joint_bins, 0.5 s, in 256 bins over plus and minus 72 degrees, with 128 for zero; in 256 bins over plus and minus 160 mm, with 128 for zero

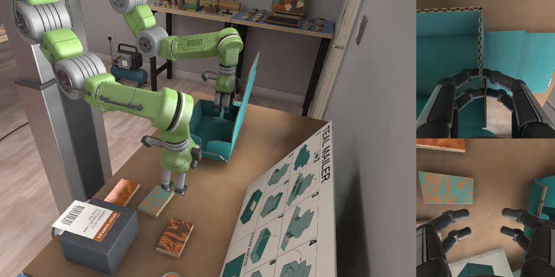R joints 19 -3 43 61 145 138 20, 488 -261 60, -2 31 -95, -5 95 31, 53, tips 18 -34 134, 18 35 134, -18 34 134, -18 -35 134. L joints -8 -3 26 84 131 133 49, 481 142 43, 4 -1 -100, 0 100 -1, 0, tips 19 -1 141, 18 -14 144, -18 -7 134, -18 7 135. Torso joints 821. Base. Camera 708 -793 593, -23 78 -58, 94 33 6

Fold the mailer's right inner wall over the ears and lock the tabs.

115 123 126 138 139 128 144 105 128 128 128 128 127 128 128 128 128 128 128 128 128 128 128 128 128 128 128 0 128 128 128 128 128 128 128 128 128 128 128 128 128 128 128 128
